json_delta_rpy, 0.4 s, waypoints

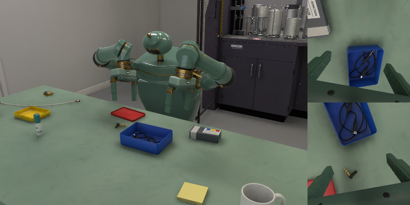R 672 57 974, 35 20 -92, 93 -20 31, 108. L 693 312 977, 19 -11 -98, 94 -25 21, 108. Camera 1622 710 1387, -82 -44 -36, -46 88 -3

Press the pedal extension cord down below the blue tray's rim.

{"right": {"position": {"x": -11.3, "y": -21.1, "z": 21.1}, "rotation": {"roll": -4.6, "pitch": 0.6, "yaw": 3.4}, "grip": 1.00}, "left": {"position": {"x": -18.8, "y": 22.6, "z": 17.1}, "rotation": {"roll": 0.8, "pitch": -0.5, "yaw": 3.5}, "grip": 1.00}}
